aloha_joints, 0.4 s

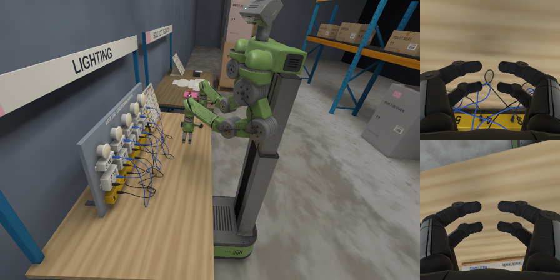R joints 56 -33 72 66 132 131 -4, 272 -485 918, 0 0 -100, 18 98 0, 22, tips 18 -19 131, 18 19 131, -18 19 131, -18 -20 131. L joints -44 -34 89 43 39 -119 -6, 358 -62 930, 4 0 -100, 1 100 0, 22, tips 19 19 130, 18 -19 131, -18 -19 131, -18 19 130. Torso joints 795. Base. Camera 289 1011 1636, -6 -84 -54, -100 1 10
[-0.769, -0.598, 1.551, 0.759, 0.674, -2.071, -0.110, 0.18, 0.019, 0.019, 0.130, 0.018, -0.019, 0.131, -0.018, -0.019, 0.131, -0.018, 0.019, 0.130, 0.986, -0.582, 1.248, 1.149, 2.312, 2.289, -0.068, 0.18, 0.018, -0.019, 0.131, 0.018, 0.019, 0.131, -0.018, 0.019, 0.131, -0.018, -0.020, 0.131, 0.795, 0.000, 0.000, 0.000]

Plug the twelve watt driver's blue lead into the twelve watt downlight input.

[-0.791, -0.729, 1.499, 0.842, 0.630, -1.955, -0.147, 0.18, 0.019, 0.019, 0.130, 0.018, -0.019, 0.131, -0.018, -0.019, 0.131, -0.018, 0.020, 0.130, 0.986, -0.582, 1.248, 1.149, 2.312, 2.288, -0.068, 0.18, 0.018, -0.020, 0.131, 0.018, 0.019, 0.131, -0.018, 0.020, 0.131, -0.018, -0.019, 0.131, 0.795, 0.000, 0.000, 0.000]
